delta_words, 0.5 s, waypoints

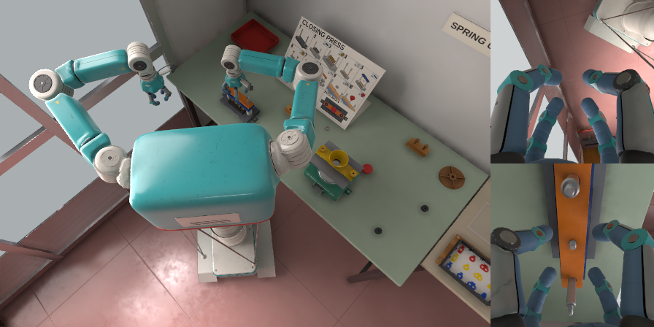R -101 1132 828, 2 100 4, -100 2 1, 55, tips 0 -34 123, 35 0 123, 0 34 123, -34 0 123. L -379 974 698, 0 100 0, 96 0 -27, 32, tips 0 23 123, 23 0 123, 0 -22 123, -23 0 123. Base. Camera 1258, -5 92 39, 100 6 0

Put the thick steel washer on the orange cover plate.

R right 34 up 62 near 11 tipleft 1 close 23t500512500i488500500m500489501r512500500 L right 0 close 1t500500501i500500500m500500500r500500500 B500500500
